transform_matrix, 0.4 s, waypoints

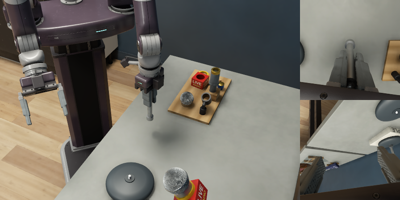R 510 -175 229, 72 4 -69, -5 100 0, 94. L 461 156 154, -1 1 -100, -56 83 1, 16. Base. Camera 1294 -125 921, -71 24 -66, 32 95 0
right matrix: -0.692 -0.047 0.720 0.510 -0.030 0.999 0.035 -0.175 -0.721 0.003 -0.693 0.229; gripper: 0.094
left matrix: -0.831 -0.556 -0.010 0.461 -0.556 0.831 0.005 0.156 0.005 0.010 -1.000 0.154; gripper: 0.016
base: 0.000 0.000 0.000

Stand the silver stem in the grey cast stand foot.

right matrix: -0.692 -0.047 0.720 0.511 -0.031 0.999 0.035 -0.175 -0.721 0.001 -0.693 0.229
left matrix: -0.813 -0.582 -0.012 0.461 -0.582 0.813 -0.002 0.156 0.011 0.005 -1.000 0.156; gripper: 0.010
